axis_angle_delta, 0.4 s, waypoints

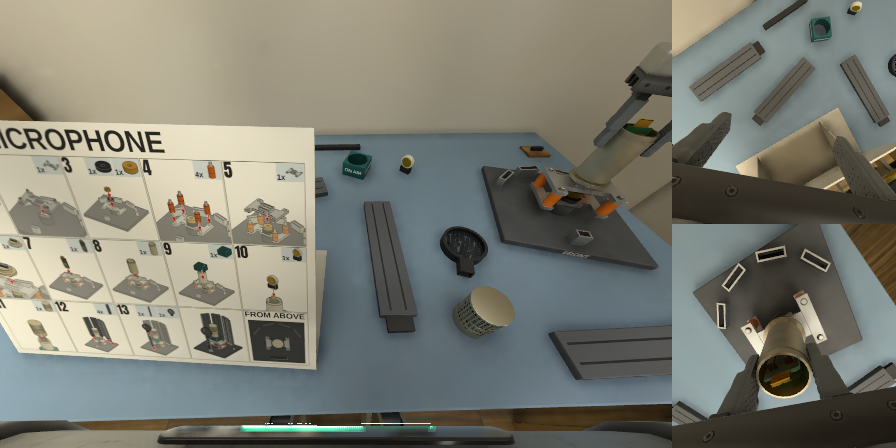R 452 -470 170, 0 0 -100, -49 -87 0, 48. L 464 197 361, 18 -18 -97, -71 -70 0, 110. Base. Head 0 50. Camera 117 0 363, 64 0 -77, 0 -100 0

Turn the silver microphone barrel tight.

right position: 0.0 0.0 -0.1; rotation: 0.00 0.00 -1.00 52.6; gripper: 4.4
left position: 0.0 0.0 0.0
base: 0.0 0.0 0.0
